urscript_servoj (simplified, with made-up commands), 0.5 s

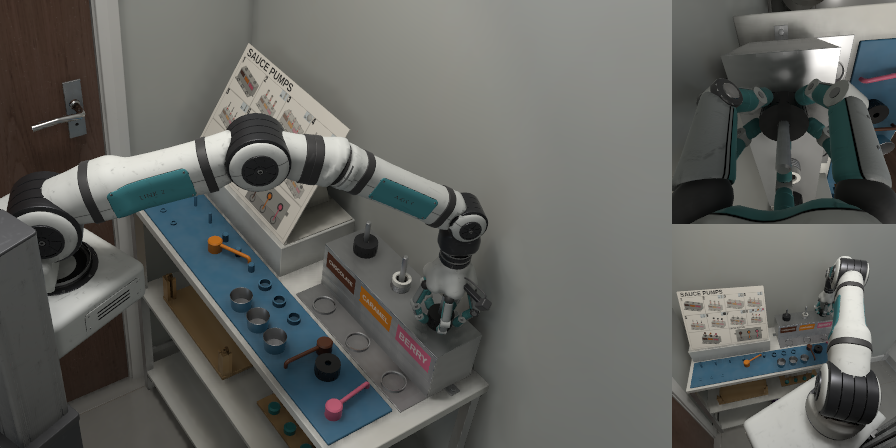R joints 45 64 53 0 62 -147, 561 -509 154, 0 0 -100, -21 98 0, 49, tips 0 -33 146, 31 -10 146, 19 26 147, -19 27 147, -31 -10 147. Torso joints 735. Base. Camera -564 -906 1330, 66 39 -64, 57 -82 9
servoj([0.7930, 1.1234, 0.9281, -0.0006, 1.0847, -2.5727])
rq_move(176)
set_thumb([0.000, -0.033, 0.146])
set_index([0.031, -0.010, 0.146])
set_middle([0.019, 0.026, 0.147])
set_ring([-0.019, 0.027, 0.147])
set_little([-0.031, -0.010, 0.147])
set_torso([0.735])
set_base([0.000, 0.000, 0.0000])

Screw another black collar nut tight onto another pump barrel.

servoj([0.7936, 1.1269, 0.9223, -0.0007, 1.0924, -1.5525])
rq_move(203)
set_thumb([0.000, -0.025, 0.143])
set_index([0.017, -0.005, 0.141])
set_middle([0.011, 0.016, 0.141])
set_ring([-0.010, 0.014, 0.141])
set_little([-0.018, -0.006, 0.142])
set_base([0.000, 0.000, -0.0001])
